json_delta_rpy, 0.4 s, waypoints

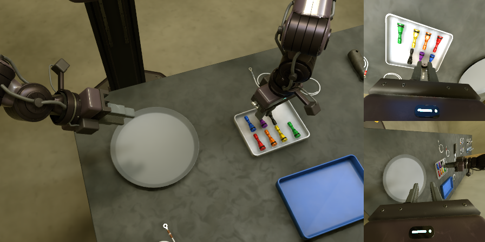R 447 -64 172, -1 74 -68, 18 67 72, 30. L 485 285 60, -4 -12 -99, 22 -97 11, 15. Base. Camera 837 -70 824, -45 17 -88, 32 95 1

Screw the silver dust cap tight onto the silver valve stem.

{"right": {"position": {"x": -0.3, "y": 0.5, "z": -0.1}, "grip": 0.28}, "left": {"position": {"x": 11.7, "y": 69.5, "z": -10.0}, "rotation": {"roll": 6.2, "pitch": 0.1, "yaw": -10.7}, "grip": 0.00}, "base": {"forward": 0.2, "left": 0.0, "turn_left": 0.0}}
